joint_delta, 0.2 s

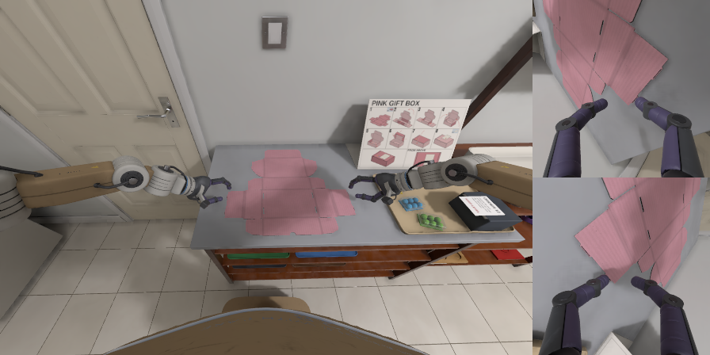R joints 72 54 -97 69 -33 23 54, 506 -341 59, 35 54 -77, 42 64 64, 31, tips 0 -26 145, 0 22 145. L joints 72 42 -99 90 -28 -6 76, 493 161 62, 38 -52 -76, -45 61 -65, 40, tips 0 28 146, 0 -28 146. Torso joints 559. Base. Head 0 49. Camera 97 -1 605, 66 0 -75, 0 -100 0

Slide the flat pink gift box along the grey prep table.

R490492500487508503496509t500497501i500506501 L490494499487509502491501t500500500i500500500 B500500500
